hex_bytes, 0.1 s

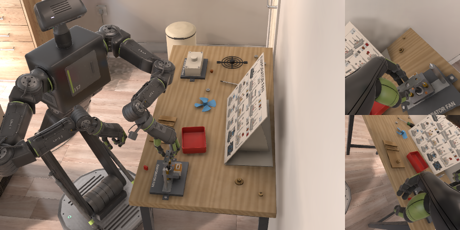R -312 1222 1253, 0 100 0, 87 0 49, 20, tips 15 29 125, 24 65 125, 6 64 125, -10 40 66, -21 39 60. L -99 1204 1168, 4 100 -2, -98 5 19, 15, tips 14 -31 124, 24 -61 125, 6 -61 126, -10 -43 56, -22 -41 51. Base. Camera 2193, -4 65 76, 100 7 0

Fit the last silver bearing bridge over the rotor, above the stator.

800800800800800800C908008008008008008008008008008008008008008008008047FE806800800800FEA800800800800800800800800800800800800800800800800800800
